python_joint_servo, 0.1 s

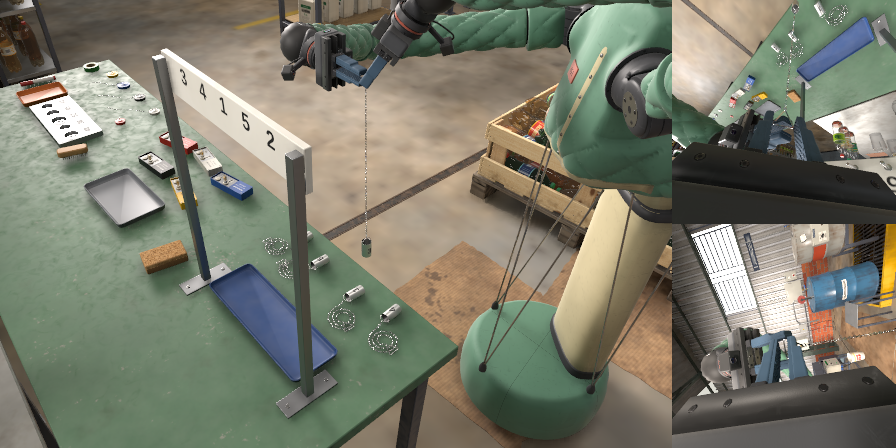R joints 80 10 -66 80 -25 64 22, 716 287 542, -61 79 0, -1 0 -100, 12. L joints -14 133 27 121 113 -47 32, 696 293 544, 49 -16 -86, 31 95 0, 29. Torso joints 802. Camera 745 1288 1002, 1 -77 -64, -100 -2 0
right.servo_j([1.391, 0.167, -1.151, 1.397, -0.434, 1.113, 0.382])
right.gripper.move(0.012)
left.servo_j([-0.244, 2.329, 0.465, 2.118, 1.968, -0.817, 0.566])
left.gripper.move(0.029)
torso.move(0.802)

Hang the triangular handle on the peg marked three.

right.servo_j([1.391, 0.174, -1.149, 1.391, -0.431, 1.125, 0.380])
right.gripper.move(0.018)
left.gripper.move(0.000)
